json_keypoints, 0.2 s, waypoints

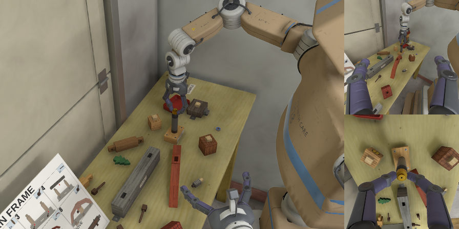R 442 -370 147, 0 0 -100, -87 49 0, 17, tips 0 -17 146, 0 17 146. L 312 178 388, 25 -94 -22, -95 -28 12, 126, tips 0 75 146, 0 -74 147. Base. Camera 385 702 1035, 5 -76 -65, -100 -9 3
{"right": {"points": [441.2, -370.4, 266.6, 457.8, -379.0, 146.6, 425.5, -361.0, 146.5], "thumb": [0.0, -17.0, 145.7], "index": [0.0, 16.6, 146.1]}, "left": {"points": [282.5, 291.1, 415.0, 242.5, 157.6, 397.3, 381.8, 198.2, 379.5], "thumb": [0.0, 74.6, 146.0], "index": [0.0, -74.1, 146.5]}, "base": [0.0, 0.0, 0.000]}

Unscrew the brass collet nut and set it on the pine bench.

{"right": {"points": [441.7, -371.0, 267.0, 452.8, -370.7, 147.1, 430.7, -370.4, 147.0], "thumb": [0.0, -2.1, 139.7], "index": [0.0, -5.5, 136.2]}, "left": {"points": [282.3, 291.2, 414.9, 242.3, 157.7, 397.2, 381.6, 198.3, 379.6]}}
